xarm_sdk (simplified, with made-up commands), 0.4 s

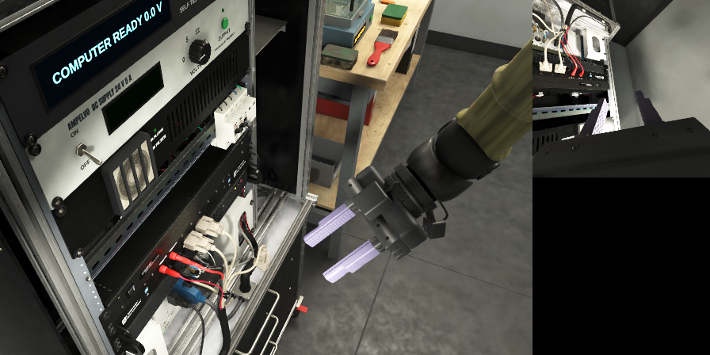R 387 290 454, 0 81 -59, -100 -2 -3, 50. Camera 46 497 966, 68 -25 -69, -34 -94 0
arm.set_servo_cartesian([387.0, 289.7, 454.4, -176.8, 53.8, -86.2])
arm.set_gripper_position(386)

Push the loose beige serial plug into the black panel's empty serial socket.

arm.set_servo_cartesian([449.7, 265.9, 367.3, -183.5, 47.5, -108.0])
